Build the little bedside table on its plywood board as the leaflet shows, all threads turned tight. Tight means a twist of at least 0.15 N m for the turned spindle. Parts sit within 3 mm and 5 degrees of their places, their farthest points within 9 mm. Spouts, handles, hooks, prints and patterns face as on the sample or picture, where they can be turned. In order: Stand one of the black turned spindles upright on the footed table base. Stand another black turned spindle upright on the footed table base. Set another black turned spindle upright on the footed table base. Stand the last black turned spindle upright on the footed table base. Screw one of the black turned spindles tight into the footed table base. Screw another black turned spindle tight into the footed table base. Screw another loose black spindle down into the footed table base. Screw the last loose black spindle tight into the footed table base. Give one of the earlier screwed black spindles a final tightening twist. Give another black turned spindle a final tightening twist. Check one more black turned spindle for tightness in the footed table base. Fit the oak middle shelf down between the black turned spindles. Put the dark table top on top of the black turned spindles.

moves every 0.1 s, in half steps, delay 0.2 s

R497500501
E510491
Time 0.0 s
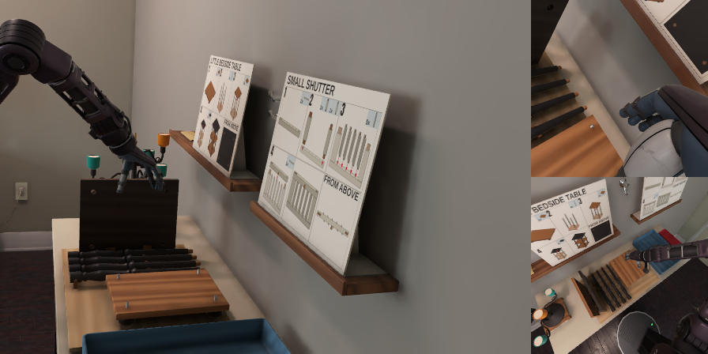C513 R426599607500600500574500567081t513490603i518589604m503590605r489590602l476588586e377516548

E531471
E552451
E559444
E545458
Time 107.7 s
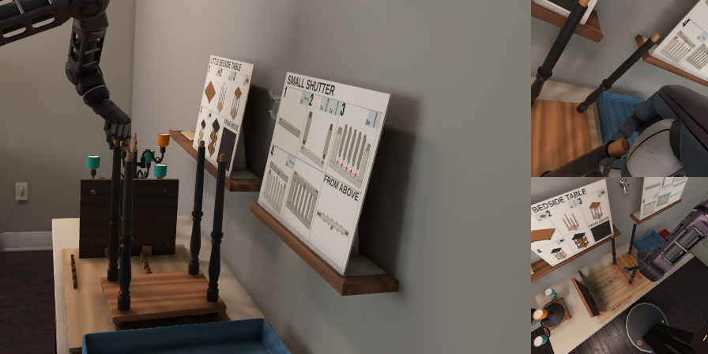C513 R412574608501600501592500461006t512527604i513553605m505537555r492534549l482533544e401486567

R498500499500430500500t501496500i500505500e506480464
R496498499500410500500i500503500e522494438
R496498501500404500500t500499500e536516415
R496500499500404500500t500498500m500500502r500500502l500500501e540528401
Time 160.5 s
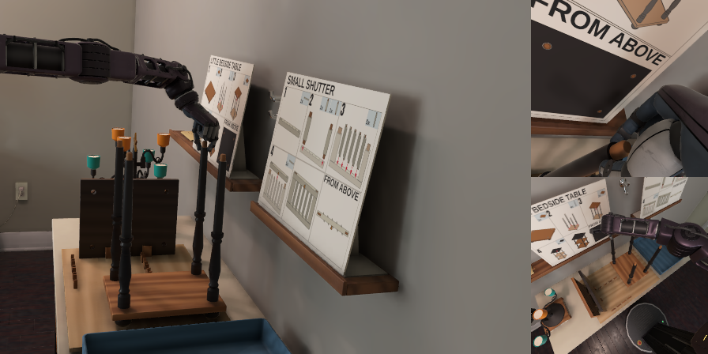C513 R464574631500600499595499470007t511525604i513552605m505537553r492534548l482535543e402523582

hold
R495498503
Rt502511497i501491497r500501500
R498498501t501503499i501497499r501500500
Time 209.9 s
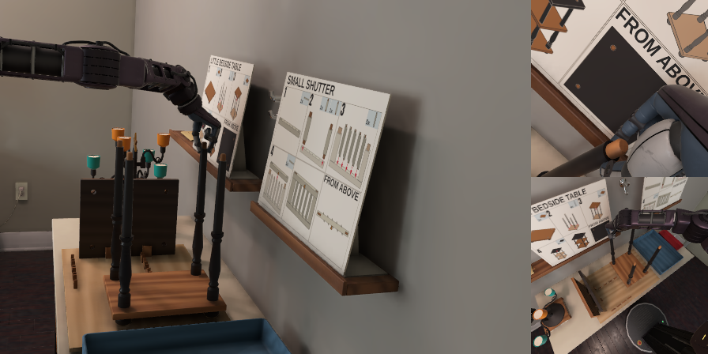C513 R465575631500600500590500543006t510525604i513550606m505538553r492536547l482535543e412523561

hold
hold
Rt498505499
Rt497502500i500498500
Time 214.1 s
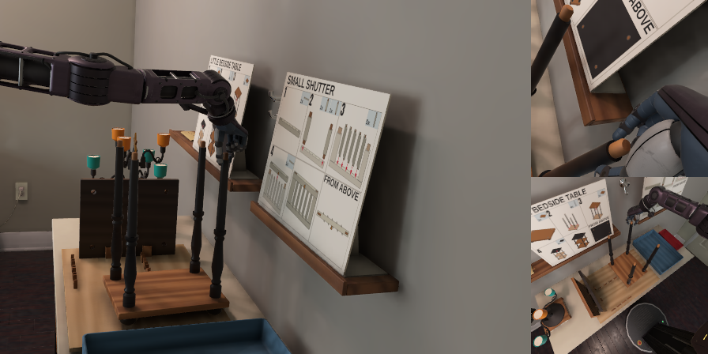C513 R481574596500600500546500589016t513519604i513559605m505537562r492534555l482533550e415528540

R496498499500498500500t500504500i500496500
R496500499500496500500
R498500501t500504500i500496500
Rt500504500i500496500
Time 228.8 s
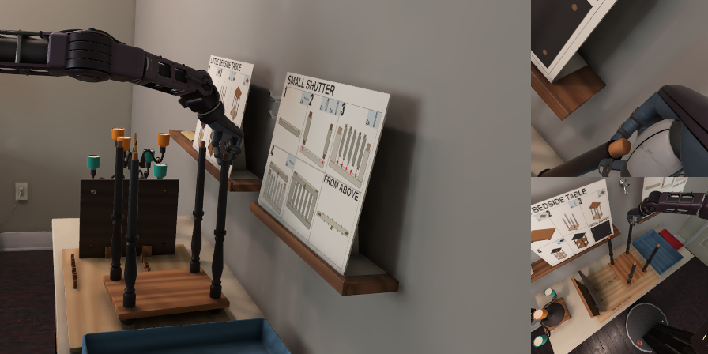C513 R481574595500600499589501545006t512526604i513552605m505537557r492533551l483533546e415516537

R498498501501598498500
R499498502500598500500t502512496i502488496m500500498r500500499e483518603
R498498501500576500500t501506499i501495499m500500499
R497496503t500501500i500501500m500500501r500500501
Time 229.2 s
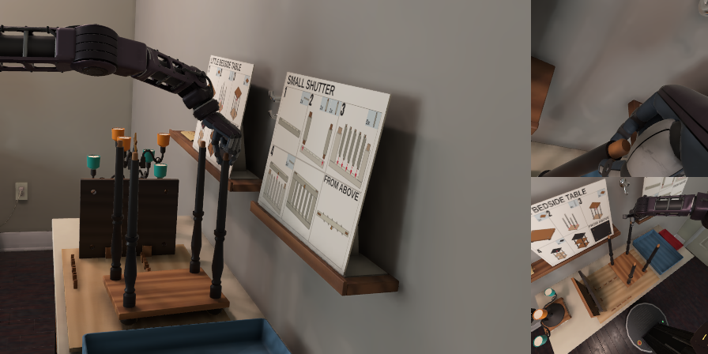C513 R481574595500600500598500482006t512526604i513552605m505537555r492533549l482533544e414515549

R498498501500488500500t501498500i500503500r500500501
R496498501499444502500t502497500i500505500m500500501
R496498499499414502500t502496500
R496498499502404501500i500503500e511484410
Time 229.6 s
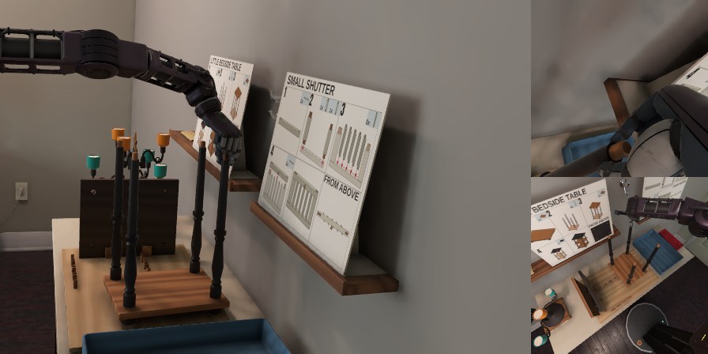C513 R481574596500600500589500454009t511524604i513553605m505537555r492533549l482533544e412517558

R496498501502404501500i500502500m500500503r500500502l500500501
R495500503502402501500m500500505r500500503l500500503
R495500505502404501500i500502500m500500505l500500503
R498498501502406501500m500500504
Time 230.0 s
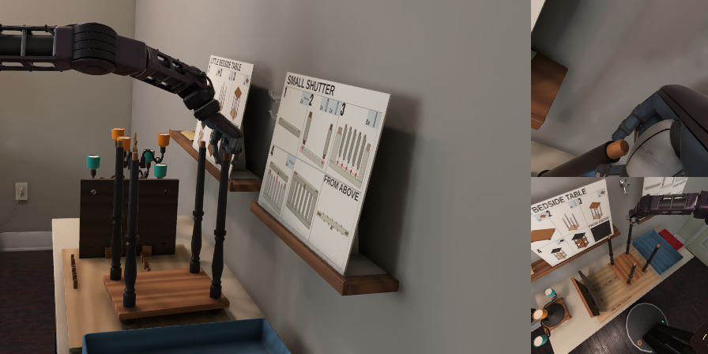C513 R481574595500600499599501512014t513520604i513557605m505537556r492533550l482533544e415514542

R498498499500408500500t500505500i500496500m500500503r499501503l500500504
R498498499501408498500i499496500
R496500501501424498500t500505500
R495500503502456499500t500504500i500496500r500500501
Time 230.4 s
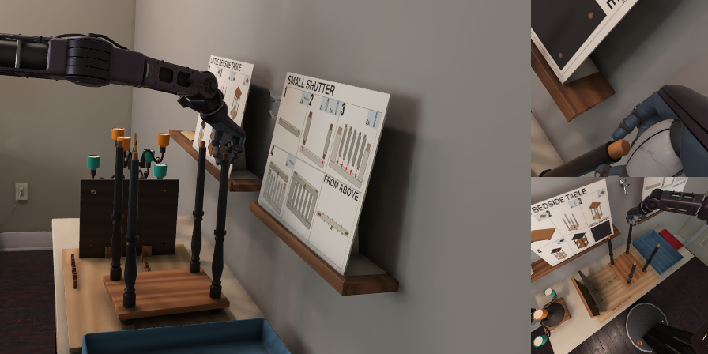C513 R481574595499600499572501569014t513521604i513558605m505536562r492533553l482533548e415521536

Rt500504500i501495500
Rt500499500
Rt500503499i500497499
R498498501498502499500t501508498i501493498m500500498r500500499l500500499
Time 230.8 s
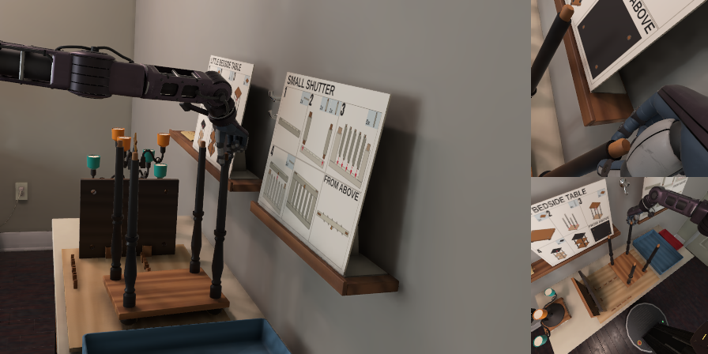C513 R481574596500600500545500589008t513525605i513554606m505536562r492534555l482533550e415526540

R498498501498518499500t502514496i502488496m500500497r500500497l500500498
R498498501498550499500i502487496l501500498e501472467
R496498501500576500500t502514496i502487496m500500497l501500498
R496498501500588500500m500500497r500500498l501500498
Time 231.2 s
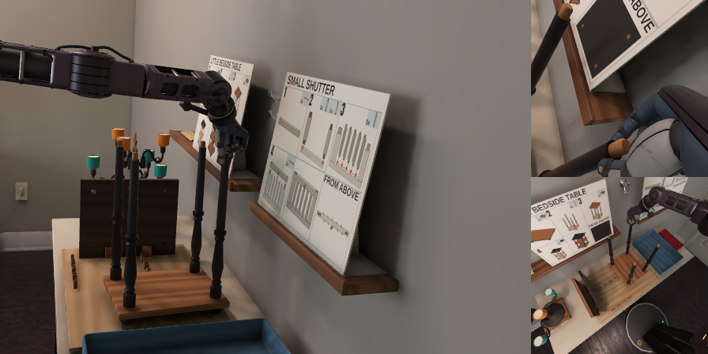C513 R481574596500600499548500588006t513526604i513553605m505537561r492534554l482533549e415525540

R495498503502594501500r500500498
R497498503500596500500m500500497r500500498l500500498
R497498503501596498500e498470553
R499498502501598498500m500500497r500500498l500500498
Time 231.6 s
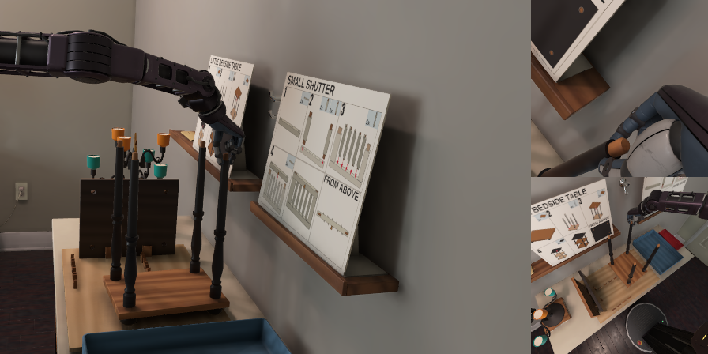C513 R481574595499600499587501550006t512527604i514553605m506537557r492534552l483533547e415517537

R499498502501598498500
R499498502500598500500
R497498503500588500500m500501498r500501498l500501499
R497498503500556500500
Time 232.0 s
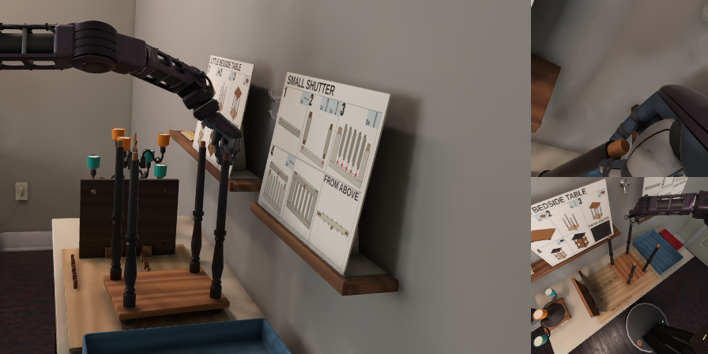C513 R481574595500600500599500488006t512526605i514552605m506537554r492534549l482533545e414513548

Rt505515495i501489496l500501499
hold
hold
Rt503510498i501493498r500501500
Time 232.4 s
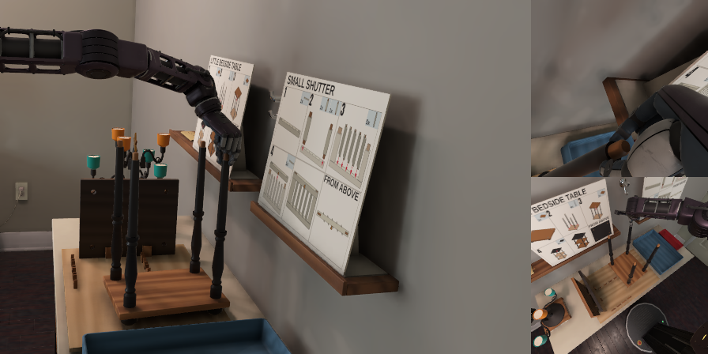C513 R481574596500600499586499450007t511526605i514552605m506538553r492534548l482534544e412517560

R499500504500492500500t500502500i501498500r500501500
R499500504500462500500t499498500i500501500r500499500e509482461
R497500503499428502500t499497500i500503500r500499500
R496500499501408502500t500494500i500506500m500500501r500499501l500500501
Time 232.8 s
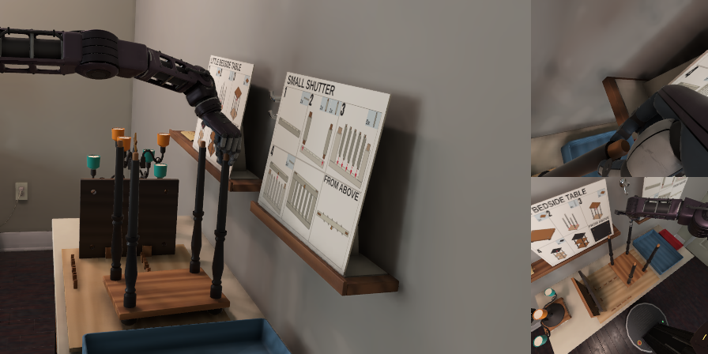C513 R481574596500600499587500451008t512525605i513552605m506538552r492535548l482534543e412517560

R496500499502404501500t501495500i500507500m500499505r500500503e510488413
R496498501502402501500t501497500i499504500l500499504
R495496503500404500500t501500500m500500505r500500505
R495498503500404500500m500500505
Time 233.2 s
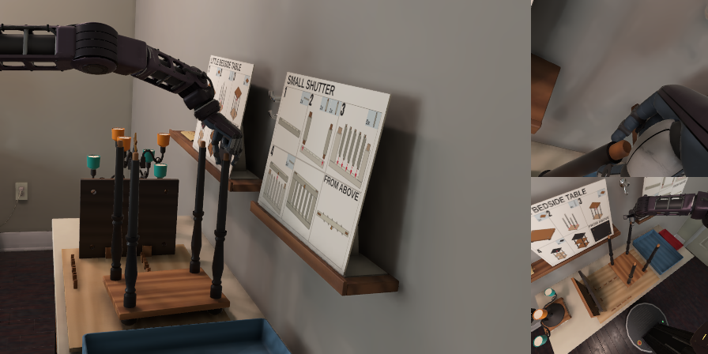C513 R481575596499600499600501503015t511520605i513558606m506537554r492534549l482534544e414513545

R498498499502406499500t501508500i500495500m500500505r500500504l501499503
R498498499502408499500i500494500
R498498499500410500500i500494500
R496500501500436500500t500506500i500494500l500500501
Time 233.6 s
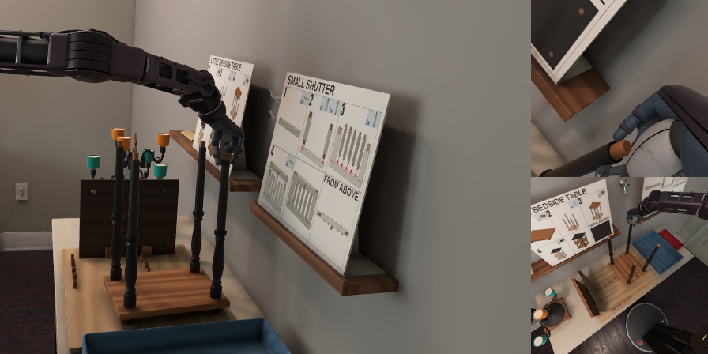C513 R481574596500600499578501562014t512521605i513559606m506537561r492534554l482533548e415519536

Rt500503499i500497499
Rt500507498i501493498m500500499
Rt501513496i502488496m500500497r500500497l500500498
Rt501515495i502486495l501500498
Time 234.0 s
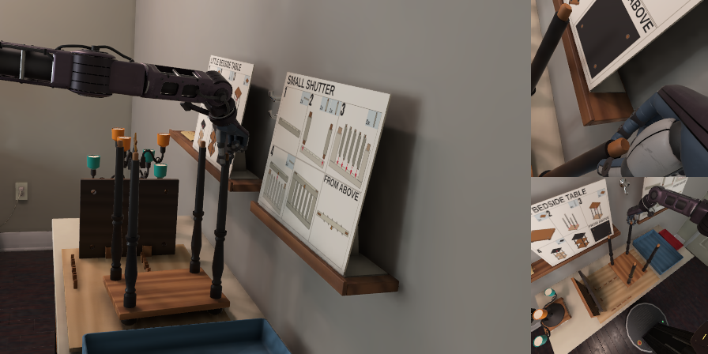C513 R481574596500600500545500589007t512526605i513554606m506537562r492534555l482533550e415525541

R495498503499504498500m500500497
R495498503498530499500i502485495m500500497r500500498l501500498
R495498503500562500500t502514495r500500498
R495498503500584500500m500500497r499500498l500500498
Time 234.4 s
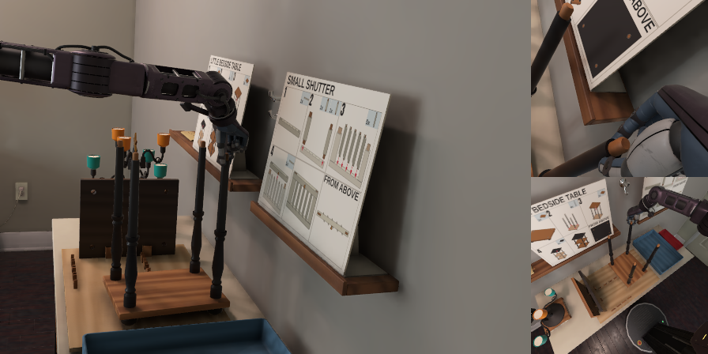C513 R481574595500600500546500589005t512527605i513553605m506537559r492534553l483533548e415525541

R495498503501592498500e500442500
R497498503500592500500m500500498r500500498l500500498
R497498503502592501500m500500498
R499498504500594500500e494476559
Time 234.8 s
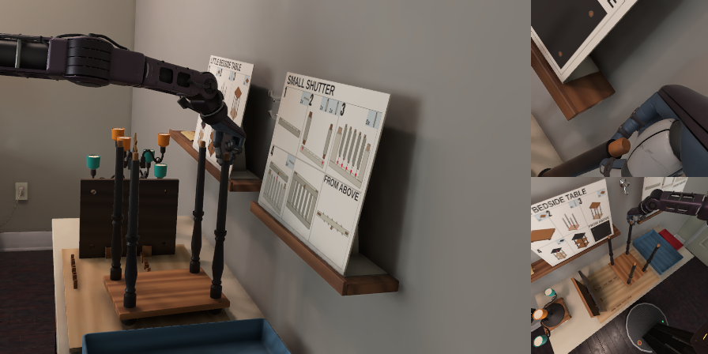C513 R481574595500600499582501557005t511527604i513553605m506537556r492534551l483533546e415518536

R499498504501594498500t504515496m500500498r500501498l500501499
R499498504499594498500
R499498502498592499500t504513496i502489496m500501499
R497498503500564500500t502506499i501496499r500500501
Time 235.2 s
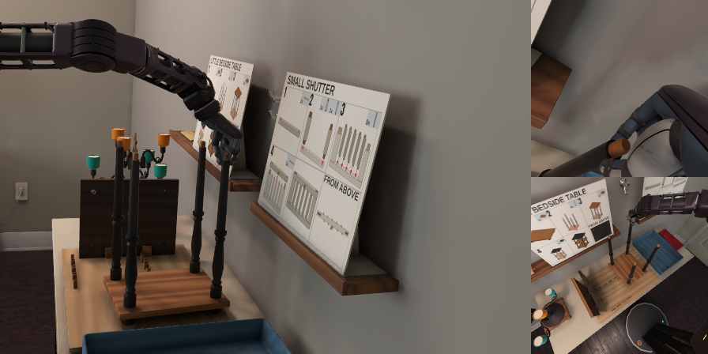C513 R481574596499600500600501500006t511526604i513552605m506537554r492534549l482533544e414512546

R497498503500528500500t500500499i500501500m500500501l500499501
R498498501500480500500t500498500i499503500r500499501
R498498501499440502500t501496500i500505500e509478446
R496498499500416500500t502494500i500506500m500500502r500500502l500500501
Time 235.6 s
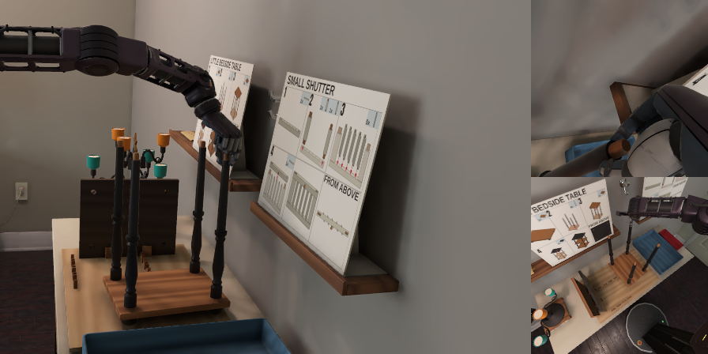C513 R481574596500600500591500458007t510525605i513553605m506538553r492534549l482533544e413515557

R494498498500408500500i500504500m500498504r500500502l500500501
R494498500500408500500t501497500m499500505r500501504l500501503
R495498503500408500500t501500500m499500505r500500503l500500503
R497498503502408501500m500501504r500500503
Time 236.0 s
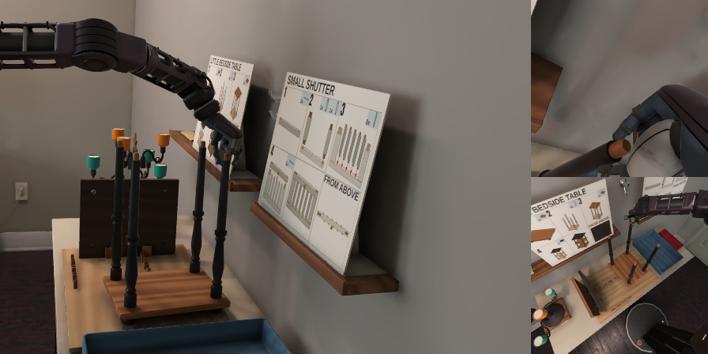C513 R481574596500600499600500505015t512520605i513559605m506537556r492534550l482533545e414512545

R499498502502408501500t501505500i500496500m500500504r499500503l500500503
R498498499500408500500t500506500i500495500m500500502
R498500499501408498500i500495500
R496500501501434498500t500505500i500495500
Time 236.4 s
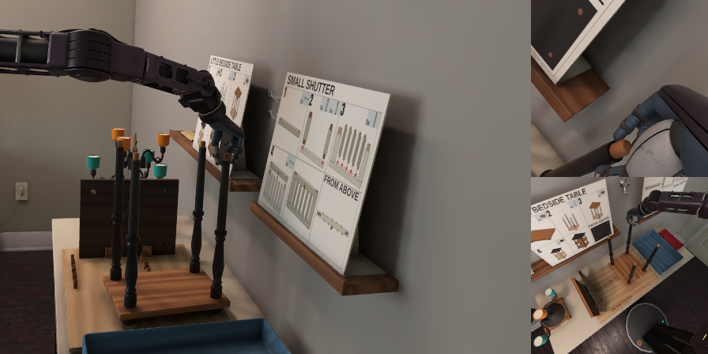C513 R481574596499600499579501562015t513520605i513559605m505537561r492534554l482533549e415518536

R495500503501468498500t500505500i500495500
Rt500501500i500499500
Rt501506498i501495498r500500499l501500499
R496500501500502500500t501511496i502490496m500500498r500500498l501500498
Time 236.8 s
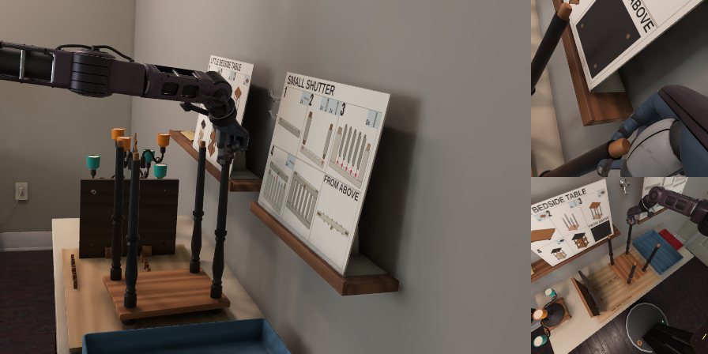C513 R481574596500600500545500589007t513525605i513554606m505536562r491534555l482533550e415525541

R496500501500504500500t501514495i502486495m500500497
R496498501498530499500t501513496r500500498l501500498
R496496501498562499500m500500497r500500498l501500498
R496496501500584500500r500500498
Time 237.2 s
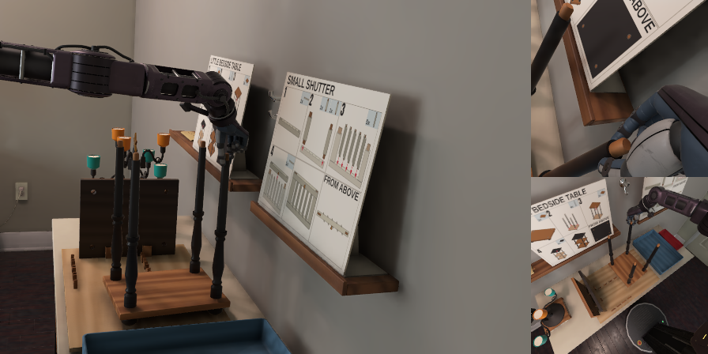C513 R481575596500600500546500589006t513527604i513553605m505537561r491534554l482533549e415525541

R496498501502590501500m500500497r500500498l500500498e499440502
R497498503502592501500
R497498503500594500500m500500497r500500498l500500498
R498498501501594498500
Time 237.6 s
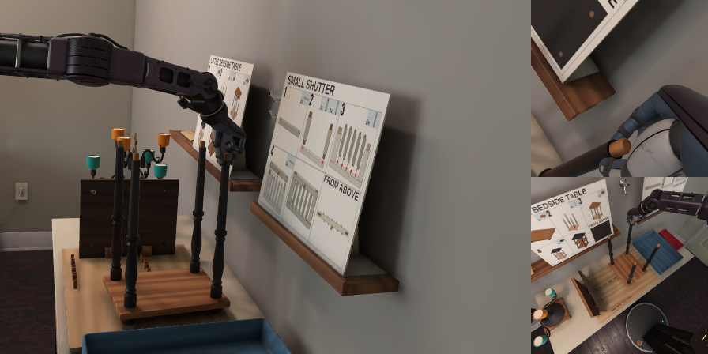C513 R481575596500600499582501558005t512527604i513553605m505537558r491534552l483533547e415517536

R498498501501592498500m500500498r500501498l500501498e495488571
R499496502500592500500
R499496502500590500500t503513496m500501498r500501498
R498498501500566500500e489530563
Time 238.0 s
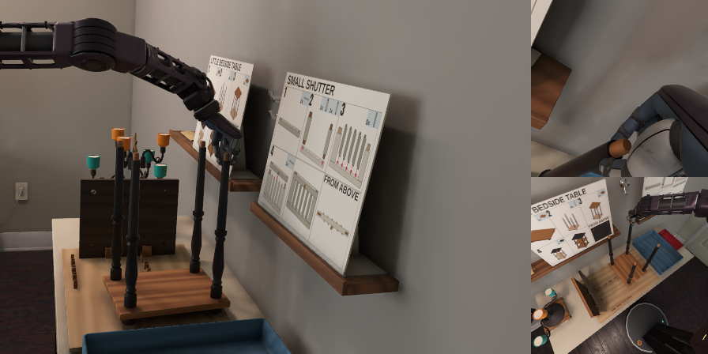C513 R481575596500600500600500499006t512527604i513553605m505537555r492534550l482533545e414511546

R496498501
R496498501500508500500
hold
Ri502489497r500501499l500501499
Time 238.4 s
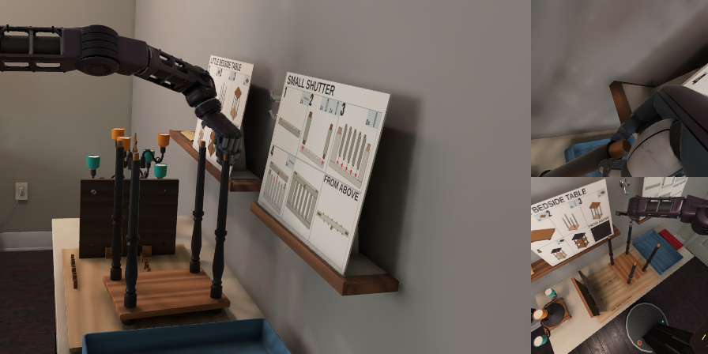C513 R481575596499600500590500457006t512526604i513552605m505538553r492535548l482534544e412515558

Rt502509497i501493498
R498498501500498500500t500501500i500499500r500499500l500500501
R500498500500484500500t500498500i500501500r500499501l500499501
R500498500500454500500t500496500i500503500
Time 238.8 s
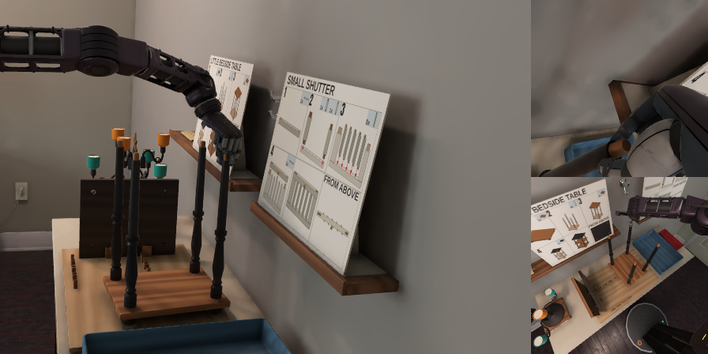C513 R481574596499600500590500456006t512526604i513553605m505538553r492536547l482535543e412515559

R498500499500426500500t500494500i500505500m500500501r500500501l500500501
R496500499500412500500m500500502r500499503l501499503
R496498501502408501500m500498506r500499503
R495496503502406501500t501499500m500498506r500498503l500500503e505510437
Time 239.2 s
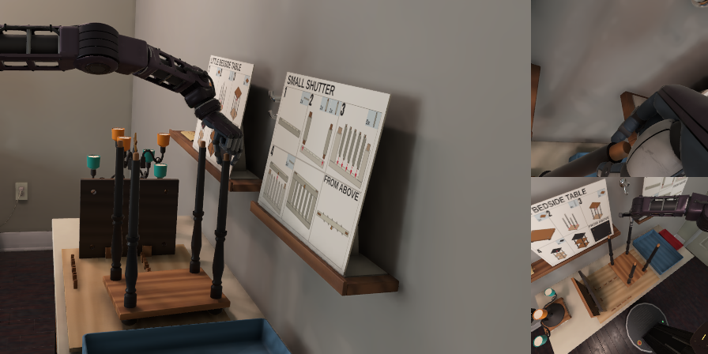C513 R481575596499600499598501481012t512522605i513556605m505538553r492535548l481534544e414514551

R495498503502406501500t501500500i500501500m500499506r500500502l500500503
R496498501501406498500m500500502r500500502
R498500499501408498500t500506500i500495500m500501503r500501503l501499502
R498498499500408500500i500495500
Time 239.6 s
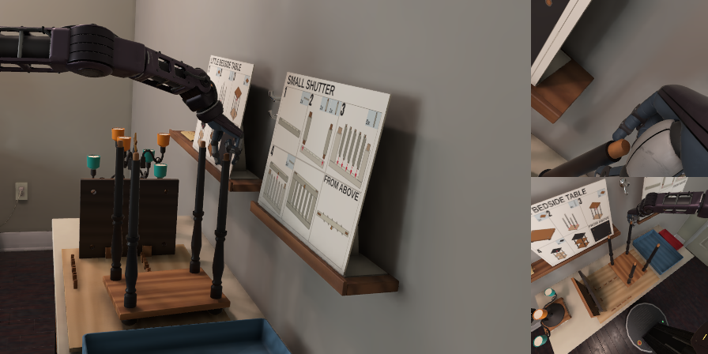C513 R481574596499600499591501542016t512519605i513559605m506536559r492533552l482534548e415515538

R498500501500420500500t500506500i500495500
R495500505501452498500t500505500i500495500r500500501
Rt500505500i500496500
Rt500503499i500497499
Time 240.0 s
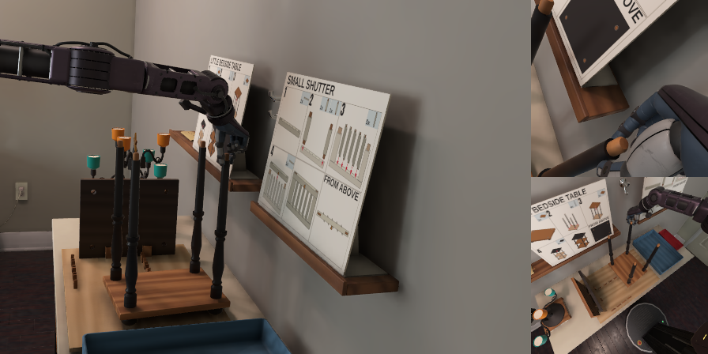C513 R481574595499600499552501585009t513524605i513555605m506537562r492534555l482533550e415524540

R494500498500500500500t501508497i501493497m500500499r500500499l500500499
R496500501500502500500t502512496i502488496m500500497r500500497l500500498
R498498501500514500500t501513496i502486496
R498496501498546499500m500500497l501500498
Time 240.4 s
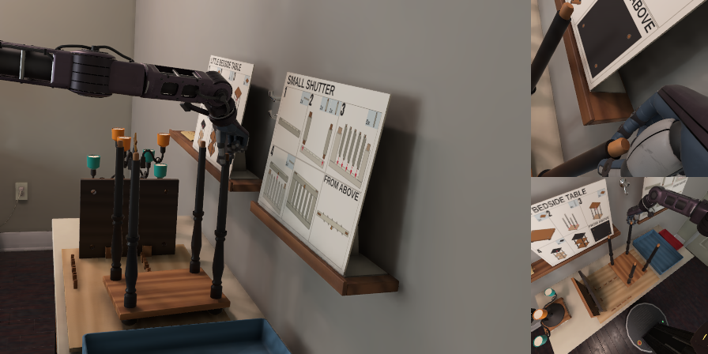C513 R481574595500600500545500589007t512526605i513554605m506537562r492534555l482533550e415525541

R496498501500574500500i502487496m500500497r500500498l501501498
R495498503500588500500t502513496r500500498e498442485
R495498503502594501500t503513496m500500497r500500498l500500498
R497498503500596500500
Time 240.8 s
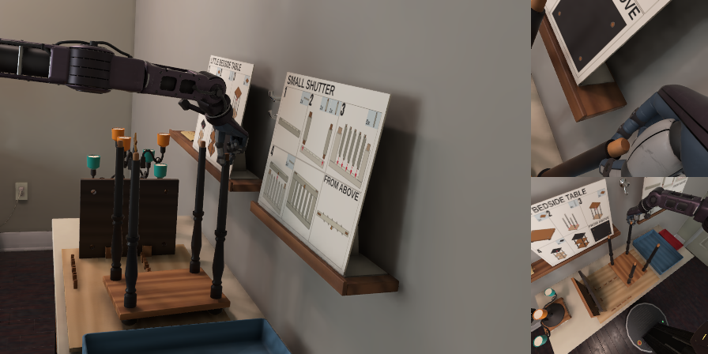C513 R481575595500600499567501575006t511526604i513552605m506537558r492533552l483533547e415522537

R497498503501598498500t503511497i501490497m500500498r500500498l500500498
R497498503501598498500t504512496i502488496m500500498r500500498e494486567
R498498501500598500500t504513496m500500498
R499498502500600500500r500501499l500501499
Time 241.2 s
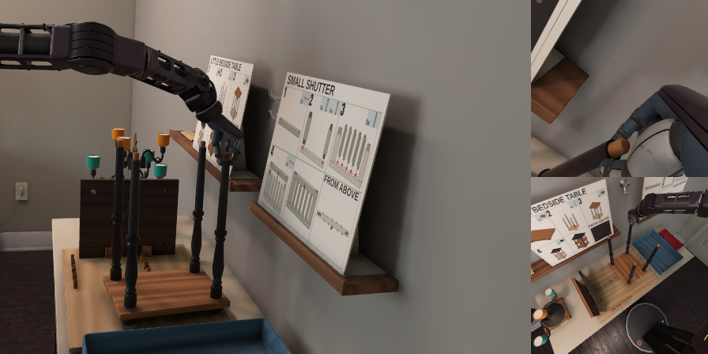C513 R481575595500600499598501521006t511526604i513552605m506537555r492533550l482533545e415513542

R499498504500590500500t502510497i501492497
R497498503500558500500t500503499i500498499r500500501l500500501
R497498503500516500500t500499500i500502500m500500501r500499501l500499501
R496498501500464500500t501497500i500504500e509478461
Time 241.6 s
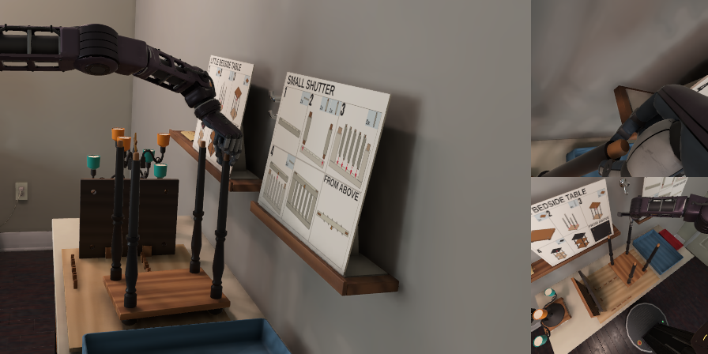C513 R481575595500600500591500459006t511525604i513551605m506537554r492534548l482534544e412515558

R494498498499426502500t502495500i500506500
R494498498501408502500t502495500i500506500m500499503r500500503l500500501
R496498501501402502500t501497500i500504500m500500505
R495498503502402501500i500501500m500500505l500501503e507506425
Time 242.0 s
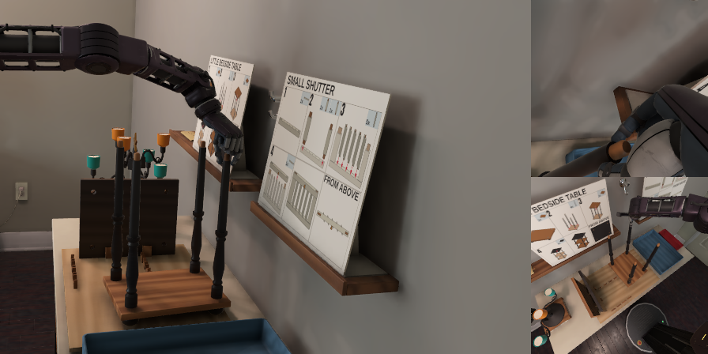C513 R481575596500600499596500472011t511522604i513556605m506537554r492533549l482533545e413513554

R495500503502404501500m499500505r500500502l500500503
R497498503502406501500
R498498499502408499500t501505500i500496500r499501503l500499503
R498498499501406498500
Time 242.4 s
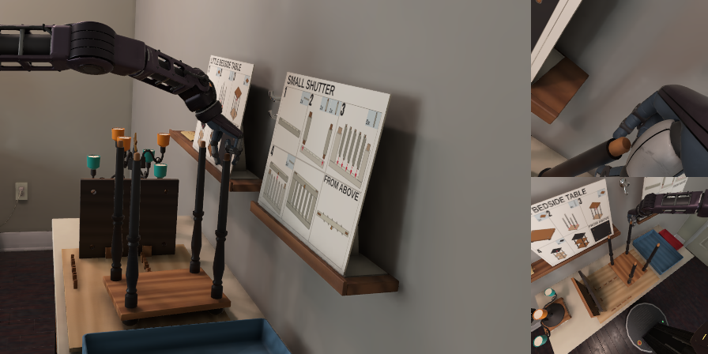C513 R481575596499600499593501536016t512519604i513559605m506536560r492533552l482534547e415514539

R498498499500410500500t500505500
R498500501500436500500t500504500i500496500
R495500503t500503500i500496500
Rt500504500i500496500
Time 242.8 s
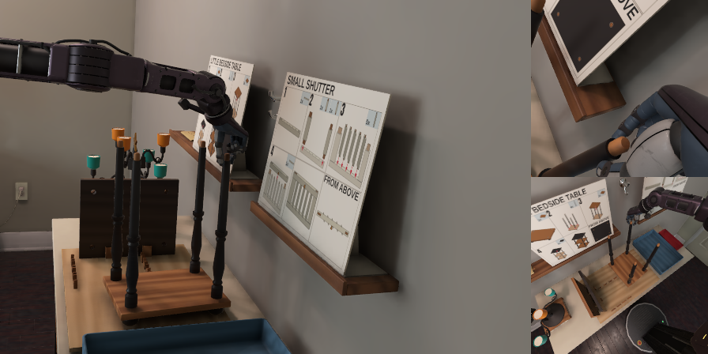C513 R481574595500600499556501583010t513524604i513556605m505536562r491534555l482533550e415523539

Rt500501500i500498500
R496498499501502498500t501506498i501494498r500500499l501500499
R496498501500506500500t501509497i502489496m500500497r500500497l501500498
R496498501498534499500t501510497i502487496e502478471
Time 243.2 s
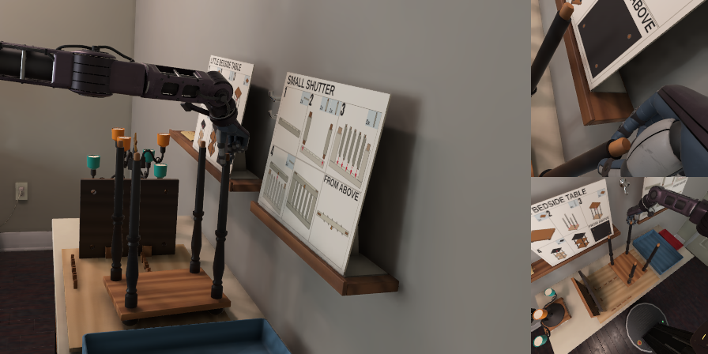C513 R481574595500600500545500589007t512526605i513555606m505536562r491534555l482533550e415525542

R495498503498566499500t501510497l501500498
R494498500501586498500t502511496m500500497r500500498l501500498
R496498501502590499500t502512496i501487496r500500498
R497498503502594501500m500500497r500500498l500500498e496450530
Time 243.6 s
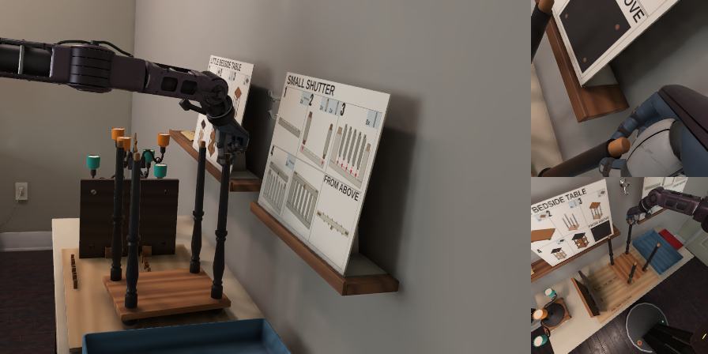C513 R481575596500600498563501578005t512527604i513553605m505536559r491534553l482533548e415521537

R497498503500596500500m500500497r500500498l500500498
R498498501500598500500i502487496r500500498
R498498501500598500500
R499496502501598498500m500501498r500501498l500501498
